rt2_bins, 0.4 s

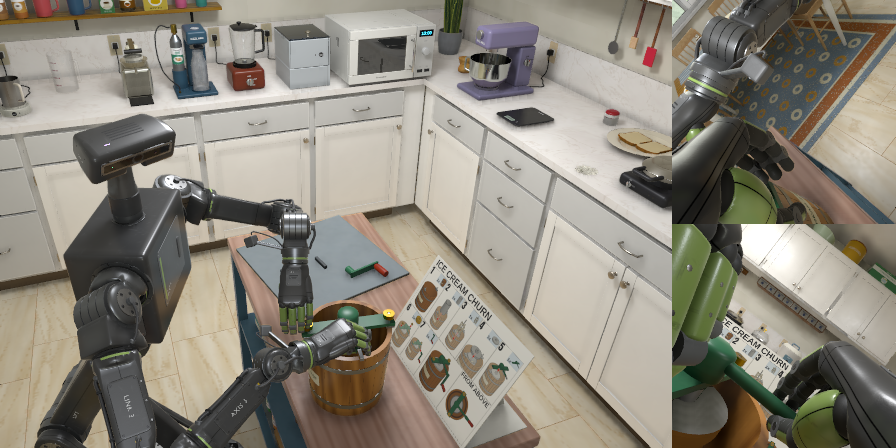R 524 -115 1038, 59 38 -71, 59 39 70, 7, tips 15 35 124, 21 60 125, 3 54 126, -12 52 122, -28 54 109. L 366 -41 1032, 0 0 -100, -5 100 0, 31, tips 15 -23 124, 21 -70 125, 4 -69 125, -12 -71 122, -28 -72 109. Base. Camera 489 -1047 1946, -1 84 -54, 100 3 1

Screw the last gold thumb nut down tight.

0 128 128 128 128 128 128 255 128 128 128 128 128 128 128 128 128 128 128 128 128 128 128 157 116 128 128 128 128 170 128 128 128 128 128 128 128 127 128 128 127 128 128 128 128 128 128 128
